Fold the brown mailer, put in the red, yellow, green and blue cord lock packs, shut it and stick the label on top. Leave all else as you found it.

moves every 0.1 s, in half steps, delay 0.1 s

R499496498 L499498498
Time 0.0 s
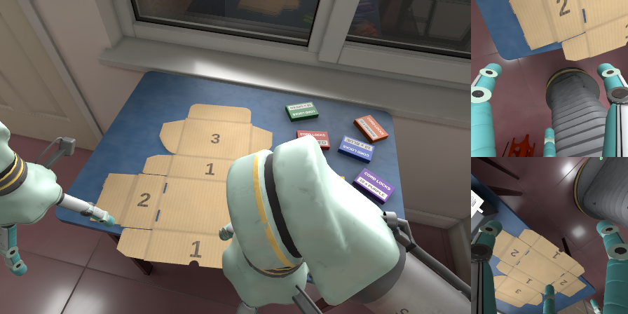C554 R509604271500600500400500492142t500418647i571541647m429541647e560570230 L426619298500600500600500508142t500582647i571459647m429459647e365554263

hold
hold
R499498498
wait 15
B503499498
B512496491
B525492483
B538488475
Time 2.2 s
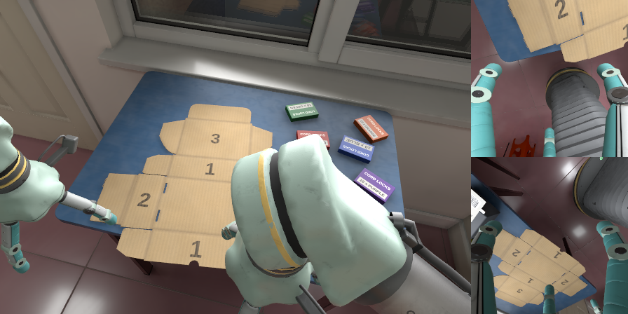C554 R511603272500600500400500494142t500418647i571541647m429541647e561570231 L428618300500600500600500506142t500582647i571459647m429459647e366554265

B546484469
B551482465
B551482464
B548484467
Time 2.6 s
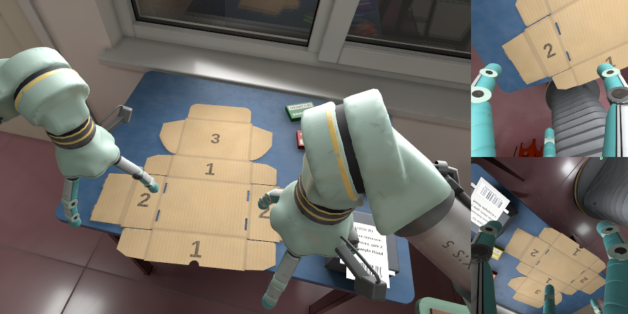C554 R525604285500600499400500502142t500418647i571541647m429541647e570570237 L445619320500600499600500498142t500582647i571459647m429459647e379555287

B541486471
B532489478
B520493486
hold
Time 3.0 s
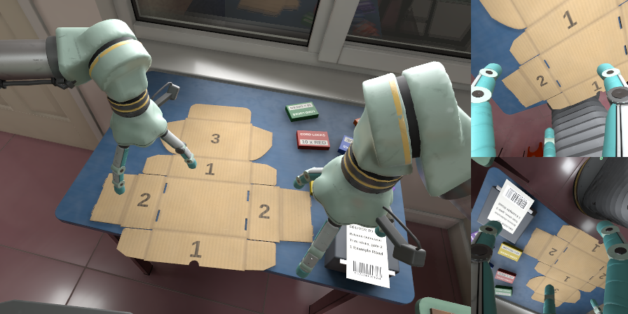C554 R538604293500600500400500510142t500418647i571541647m429541647e580570242 L461619334500600500600500490142t500582647i571459647m429459647e393554308

hold
hold
hold
hold
